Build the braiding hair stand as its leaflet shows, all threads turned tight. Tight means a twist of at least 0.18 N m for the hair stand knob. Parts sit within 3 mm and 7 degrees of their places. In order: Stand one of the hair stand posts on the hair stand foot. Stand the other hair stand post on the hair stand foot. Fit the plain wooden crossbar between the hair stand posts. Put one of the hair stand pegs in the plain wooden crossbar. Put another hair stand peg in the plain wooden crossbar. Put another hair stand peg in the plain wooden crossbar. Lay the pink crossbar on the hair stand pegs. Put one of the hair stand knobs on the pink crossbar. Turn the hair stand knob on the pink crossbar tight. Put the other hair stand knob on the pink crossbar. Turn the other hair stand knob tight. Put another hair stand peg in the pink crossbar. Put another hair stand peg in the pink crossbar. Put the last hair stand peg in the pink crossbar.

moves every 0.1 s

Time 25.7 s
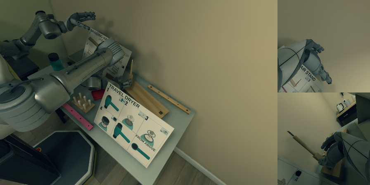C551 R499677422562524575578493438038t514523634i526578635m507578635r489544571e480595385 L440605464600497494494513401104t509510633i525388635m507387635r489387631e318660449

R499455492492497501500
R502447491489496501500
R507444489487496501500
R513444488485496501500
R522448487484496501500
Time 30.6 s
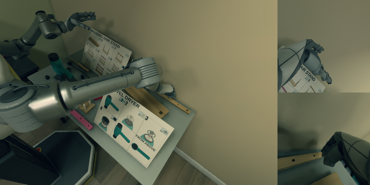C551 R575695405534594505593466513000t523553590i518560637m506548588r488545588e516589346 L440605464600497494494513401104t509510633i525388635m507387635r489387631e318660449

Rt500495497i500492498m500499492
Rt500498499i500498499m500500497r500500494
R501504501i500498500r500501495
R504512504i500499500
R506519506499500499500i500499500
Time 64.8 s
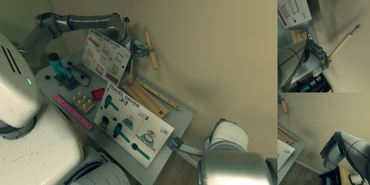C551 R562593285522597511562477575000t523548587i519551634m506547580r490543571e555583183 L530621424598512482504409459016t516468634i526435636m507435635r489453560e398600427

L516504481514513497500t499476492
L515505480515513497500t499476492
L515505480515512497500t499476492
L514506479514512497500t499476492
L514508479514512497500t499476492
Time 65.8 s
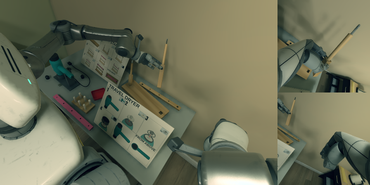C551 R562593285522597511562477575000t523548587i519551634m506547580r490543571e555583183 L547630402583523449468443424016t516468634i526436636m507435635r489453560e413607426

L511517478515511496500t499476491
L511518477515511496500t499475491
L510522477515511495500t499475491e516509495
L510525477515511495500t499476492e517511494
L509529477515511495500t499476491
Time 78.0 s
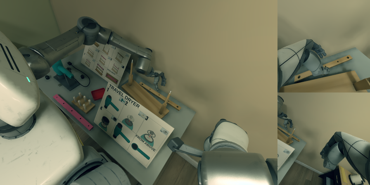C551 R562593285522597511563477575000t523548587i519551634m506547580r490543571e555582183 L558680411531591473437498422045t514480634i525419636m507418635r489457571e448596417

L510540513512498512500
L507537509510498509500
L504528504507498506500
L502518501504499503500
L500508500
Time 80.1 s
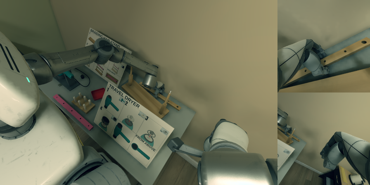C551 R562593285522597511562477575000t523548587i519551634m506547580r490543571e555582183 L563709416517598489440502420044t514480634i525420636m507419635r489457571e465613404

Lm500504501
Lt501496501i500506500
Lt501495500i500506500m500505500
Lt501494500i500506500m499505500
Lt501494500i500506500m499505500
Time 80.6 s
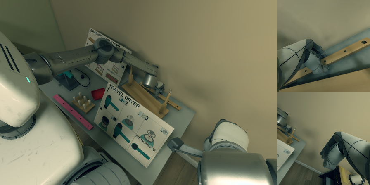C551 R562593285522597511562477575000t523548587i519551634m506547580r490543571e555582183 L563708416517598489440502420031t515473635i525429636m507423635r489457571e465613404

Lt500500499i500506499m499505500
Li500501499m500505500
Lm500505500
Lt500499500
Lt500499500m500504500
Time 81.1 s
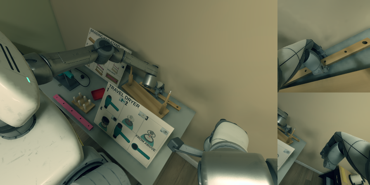C551 R562593285522597511562477575000t523548587i519551634m506547580r490543571e555582183 L563708416517598489440502420029t514475634i525430635m507429635r489457571e465613404

Lm500504500
Li500499500m500504500
Lm500504501
Lt501490498i500503499m500502499r500500499
Lt502481496i499508498m499506498r500500497
Lt502474493i499512497m499510496
L498499499t502477493m499511496r500500497
L497492499t502477493i498513496m499512495r500500497
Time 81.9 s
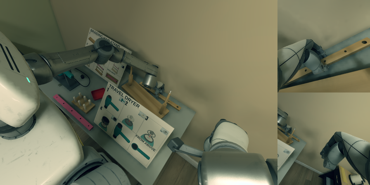C551 R562593285522597511562477575000t523548587i519551634m506547580r490543571e555582183 L563708416517598489440502420025t515471634i526431635m507430635r489457568e465613404

L496483499t502477493r500500497
L493474496t501480494i498511497m500511496r500500497
L488470490t502477493i498512496m500512496r500499497
L481465482t502477493r500499497
L477461476t502477493r500499497
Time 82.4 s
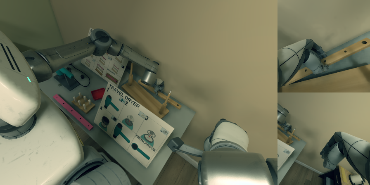C551 R562593285522597511562477575000t523548587i519551634m506547580r490543571e555582183 L558697412517598489440502420025t515472634i525431635m507431635r489456563e461602409

L474457473t501477493
L475455473t501477493r500499498
L484452480503500499500t501477493
L495450489507500496500t501477493r500498499e498463498
L506452498511499493500t501477493
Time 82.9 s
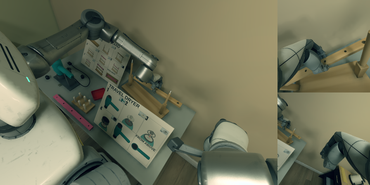C551 R562593285522597511562477575000t523548587i519551634m506547580r490543571e555582183 L550673401521598494441508420025t515472634i525431635m507431635r489454560e454583413

L512457505514499491500t501477493
L516459509515499490500t501477493
L518457512513500491500t501477493
L517452514509501494500t501477493
L514448515505502498500t501477493
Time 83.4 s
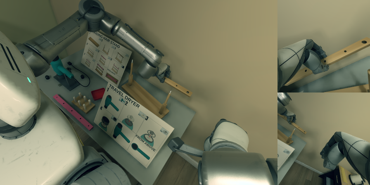C551 R563593285522597511562477575000t523548587i519551634m506547580r490543571e555582183 L559651407534593516444533424025t515472634i525431635m507431635r489453560e456571410

L503445513503503500500t501477493
L490446509502503501500t501477493
L474455503498504503500t501477493
L463467497493505507500t501477493
L459482494489505509500t500477493i499511497
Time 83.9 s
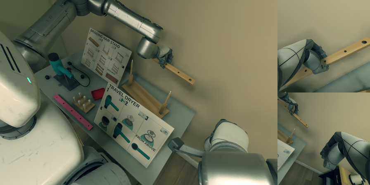C551 R562593285522597511562477575000t523548587i519551634m506547580r490543571e555582183 L552628410531594513438530428024t515472634i525431635m507431635r489453560e443555411

L462494492486506511500t500477493
L465507491485506511500t500477493
L468515491486506509500t500477493m499512495
L477521493490504506500t500477493
L487520496494502504500t500477493
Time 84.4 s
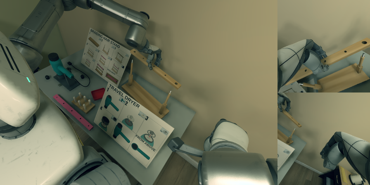C551 R562593285522597511562477575000t523548587i519551634m506547580r490543571e555582183 L536631405517598489429505430025t515472634i526431635m507431635r489453560e429556417

L493514498497501502500t500477493
Lt500477493
L498501500499500500500t500477493
Lt500477493
L498499500t500477493
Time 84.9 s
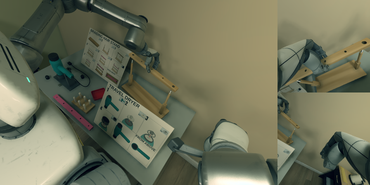C551 R562593285522597511562477575000t523548587i519551634m506547580r490543571e555582183 L534635404515598486428501431025t515472634i526431635m507431635r489453560e429559418

Lt500477493
L498499499t500477493
L498503499501500500500t500477493
L497506498502500501500t500477493
L497509499t500477493e506500498
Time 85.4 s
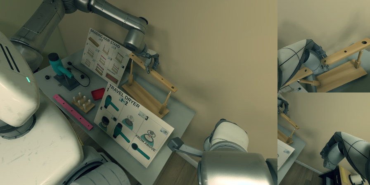C551 R562593285522597511562477575000t523548587i519551634m506547580r490543571e555582183 L534637404514598488428501431025t515472634i526431635m507431635r489453560e429559418

L497510499501500500500t499477493
L498510500t499477493
L498511500t499477493
L498510500t499477493
L498509499t499477493
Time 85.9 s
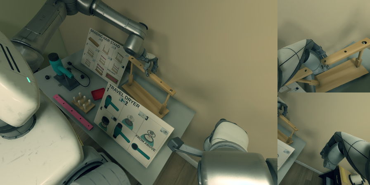C551 R562593285522597511562477575000t523548587i519551634m506547580r490543571e555582183 L534643404514598488428502431025t515472634i526431635m507431635r489453560e431561418

L499505500t499477493
L499502500t499477493
Lt499477493
Lt499477493
Lt499477493
Lt499477493
L498499500t499477493
L498500500t499477493
L498501500t499477493
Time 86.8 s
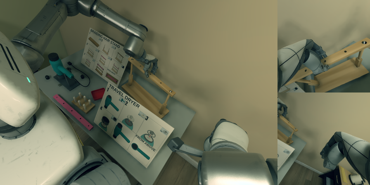C551 R562593285522597511562477575000t523548587i519551634m506547580r490543571e555582183 L534644404514598488428502431025t515472634i526431635m507431635r489453560e432562418

L498501500t499477493
Lt499477493
L498501500t499477493
L498502500t498477493
Lt498477493
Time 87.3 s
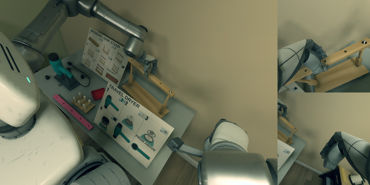C551 R562593285522597511562477575000t523548587i519551634m506547580r490543571e555582183 L534646404514598488428502431025t515472634i526431635m507431635r489453560e432563418

L499500500t498477493
L499500500t498477493
Lt498477493
Lt498477493
Lt498477493
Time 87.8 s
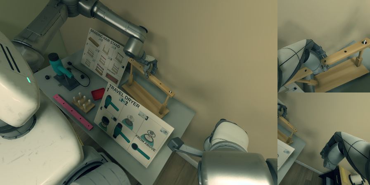C551 R562593285522597511562477575000t523548587i519551634m506547580r490543571e555582183 L534646404514598488428502431025t515472634i526431635m507431635r489453560e432563418

Lt498477493
Lt498477493
Lt498477493
L499500499t498477493
L499500498t498477493
L499501498t498477493
Lt498477493
L498501499t498477493
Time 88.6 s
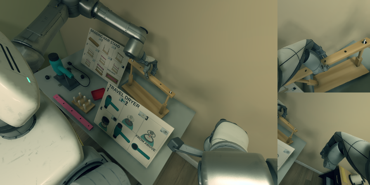C551 R562593285522597511562477575000t523548587i519551634m506547580r490543571e555582183 L534647404514598488428502431025t515472634i526431635m507431635r489453560e432563418

L498502500t498478493
L498502500t497478493
L498501500t497478493
Lt497477493
Lt497477493
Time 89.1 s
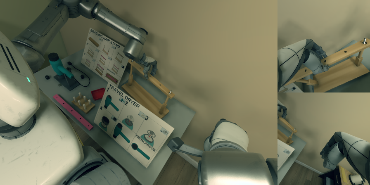C551 R562593285522597511562477575000t523548587i519551634m506547580r490543571e555582183 L534648404514598488428502431025t515472634i525431635m507431635r489453560e433564419

Lt497477493
Lt497477493
Lt497477493
Lt497477493
Lt497477493
L499496500t497477493
L499494500t497477493
L499493499t497477493
L498494499t497477493
Lt497477493m500512494
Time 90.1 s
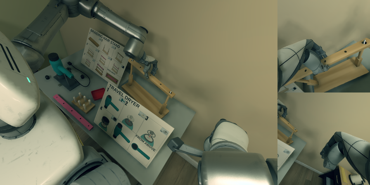C551 R562593285522597511562477575000t523548587i519551634m506547580r490543571e555582183 L534646403514598488428502431025t515472634i525431635m507431635r489453560e432563418

Lt497477493
L499500500t497477493
Lt497477493
Lt497477493
Lt497477493
Lt497477493
Lt497477493m498511495
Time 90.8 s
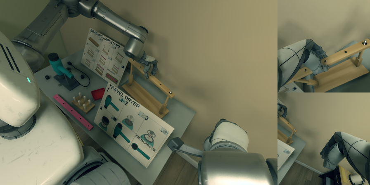C551 R562593285522597511562477575000t523548587i519551634m506547580r490543571e555582183 L534646403514598488428502431025t515472634i526432635m508431634r489453560e432563418

L498499500t497477493
L498500500t497477493
L497501500t497477493
L497502500t496477493
L497502500t496477493
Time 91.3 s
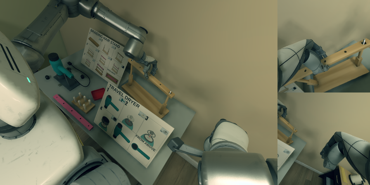C551 R562593285522597511562477575000t523548587i519551634m506547580r490543571e555582183 L534647404514598488428502431025t515472634i525431635m506431634r489453560e432563419

L498501500t496477493
L498501500t496477493
L499501500t496477493
L499502500t496477493
Lt496477493
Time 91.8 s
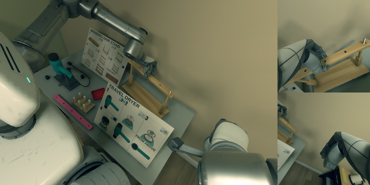C551 R562593285522597511562477575000t523548587i519551634m506547580r490543571e555582183 L534648404514598488428502431025t515472634i525431635m506431634r489453560e432564419

L498501500t496477493i499511496
Lt496477493
Lt496477493
Lt496477493
Lt496477493m500511496
Lt496477493
Lt496477493
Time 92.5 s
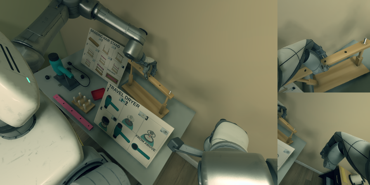C551 R562593285522597511562477575000t523548587i519551634m506547580r490543571e555582183 L534649404514598488428502431025t515472634i526432635m507432634r489453560e432564419

Lt496477493
L498497499t495477493
L498495499t495477493
L499494500t495477493
L499494500t495477493
Lt495477493
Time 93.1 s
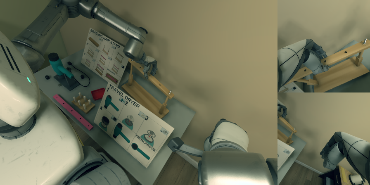C551 R563593285522597511562477575000t523548587i519551634m506547580r490543571e555582183 L534647404514598488428502431025t515472634i526432635m507431634r489453560e432563419

L498498500t495477493
L498500500t495477493
Lt495477493
Lt495477493
Lt495477493
Lt495477493
Lt495477493
Lt495477493
L499500500t495477493
L499501500t495477493
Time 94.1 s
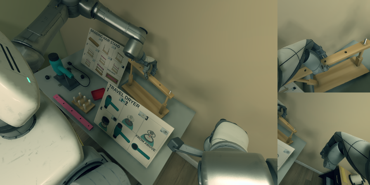C551 R562593285522597511562477575000t523548587i519551634m506547580r490543571e555582183 L534647404514598488428502431025t515472634i526432635m507431634r489453560e432564419

L499501500t495477493
L499501500t495477493
L499501500t495477493
L498502500t495477493
L498502500t495477493
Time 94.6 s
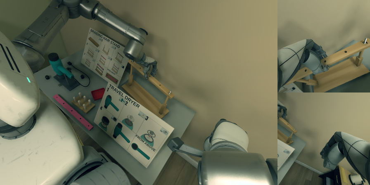C551 R562593285522597511562477575000t523548587i519551634m506547580r490543571e555582183 L534649404514598488428502431025t515472634i526432635m507431635r489453560e433564419

Lt495477493
L499500499t495477493
Lt495477493
Lt495477493
Lt495477493
Lt495477493
Lt495477493
Lt495477493
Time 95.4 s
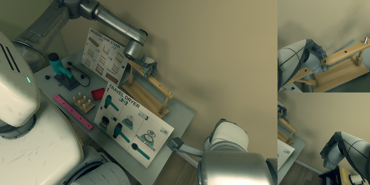C551 R562593285522597511562477575000t523548587i519551634m506547580r490543571e555582183 L534650404514598488428502431025t515472634i526432635m507431635r489453560e433565419

L498501501499499500500t495477493
L498505502t495477493
L498508502498499500500t495477493
L499510501t495477493
L499513501t495477493i498511497
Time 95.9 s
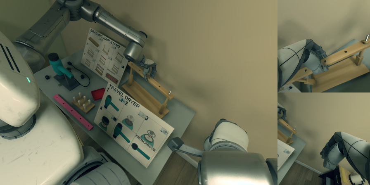C551 R562593285522597511562477575000t523548587i519551634m506547580r490543571e555582183 L534654404514598486429500430025t515472634i526432635m507431635r489453560e433567419

L498517500t495477493
L498518500t495477493
L498518500t495477493
L498518500t495477493e507511500
L498518499t495477493e506510500
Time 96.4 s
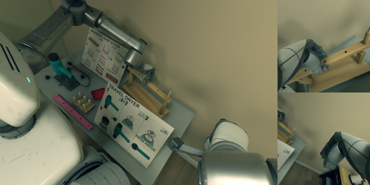C551 R562593285522597511562477575000t523548587i519551634m506547580r490543571e555582183 L534663404514598486429500430025t515472634i526432635m507431635r489453560e436573420

L498518499t495477493e506511500
L498517500t495477493
L499515501t495477493
L499514500t495477493
L498511500t495477493
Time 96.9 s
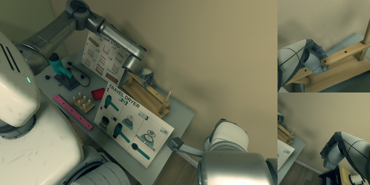C551 R562593285522597511562477575000t523548587i519551634m506547580r490543571e555582183 L534672404514598486429500430025t515472634i526432635m507431635r489453560e438578420

L498507499t495477493
L499503500t495477493
L499501500t495477493
Lt495477493
Lt495477493
Lt495477493
Lt495477493
Lt495477493
Lt495477493
Lt497488497i499506498m500506498
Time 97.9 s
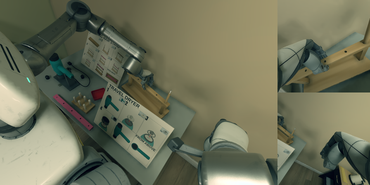C551 R562593285522597511562477575000t523548587i519551634m506547580r489543571e555582183 L534674404514598486429500430025t515472634i526432635m507431635r489453560e438580420

Lt500499500i500501500m500501500
Lt500501500i500499500m500499500
hold
Lt500500499i500499500m500499500
Li500499500m500499500
Lt499504500i500494500m500494500
Lt499508500i500490500m500490500r500502505
Li500489500m500490500
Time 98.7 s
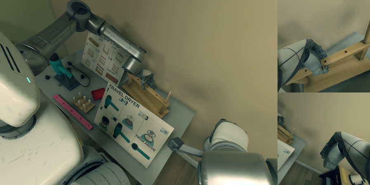C551 R562593285522597511562477575000t523548587i519551634m506547580r490543571e555582183 L534674404514598486429500430037t514478634i526425635m507424635r489454561e438580420

Lt499503500r500501506
Lr500501506
Lt500499500r500501505
L498494500t500499500r500501504
L496484502
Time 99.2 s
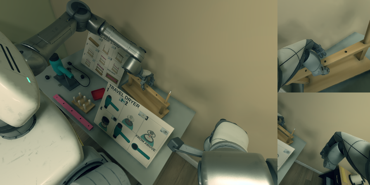C551 R562593285522597511562477575000t523548587i519551634m506547580r490543571e555582183 L534673404514598486429500430047t513481634i526418635m507418635r489456570e438580420

L495475503500497500500
L493469502501492500500
L491467500502488499500
L488467498503484499500
L484471496503482499500
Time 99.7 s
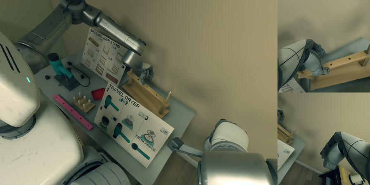C551 R562593285522597511562477575000t523548587i519551634m506547580r490543571e555582183 L530659405517598491441503419047t513481634i526418635m507418635r489456571e435570420

L482473495504481498500
L481476495504481498500e506481492
L480479494504481498500
L479480493504481498500
L479482493503481498500
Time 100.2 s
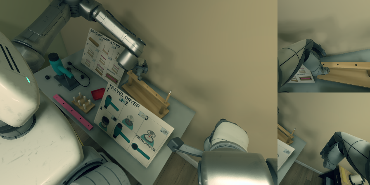C551 R562593285522597511562477575000t523548587i519551634m506547580r490543571e555582183 L521647403523597504471510405047t513481634i526418635m507418635r489456571e436561416

L479484493502481498500
L478485493501481497500
L478485493500481497500
L478486494500481497500
L478488494499481498500
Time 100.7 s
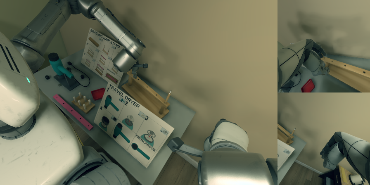C551 R562593285522597511562477575000t523548587i519551634m506547580r490543571e555582183 L511639399526596513505512401047t513481634i526418635m507418635r489456571e438557414

L477489493498481498500
L477490493497481497500
L477491493497481497500e501494497
L477491493496481498500e501487494
L478491493496481498500e499483493
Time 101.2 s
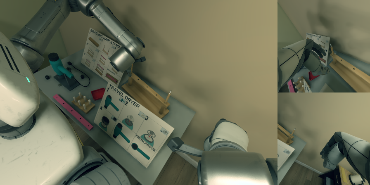C551 R562593285522597511562477575000t523548587i519551634m506547580r490543571e555582183 L500634396526595517538506408047t513481634i526418635m507418635r489456571e438553412

L478493494495481498500e497482492
L477494494495481498500e495486494
L477494494495481498500e494493499
L477495494495481499500e493496501
L478496494494481499500e493491498
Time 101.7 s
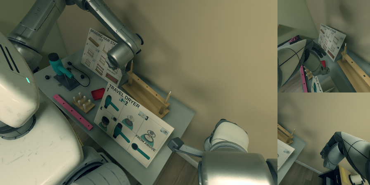C551 R562593285522597511562477575000t523548587i519551634m506547580r490543571e555582183 L489631392524595518566497425047t513481634i526418635m507418635r489456571e435547410

L478496494495481498500e491490498
L478497493495481498500e490495501
L478498493495481498500
L478499494495481498500
L478500494495481498500
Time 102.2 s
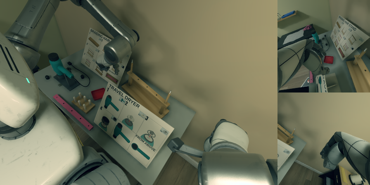C551 R562593285522597511562477575000t523548587i519551634m506547580r490543571e555582183 L478629389522596518587489452047t513481634i526418635m507418635r489456571e429545411

L478501494495481499500
L478502494495481499500
L478503493495481498500
L478504493496482498500
L478505494496482498500
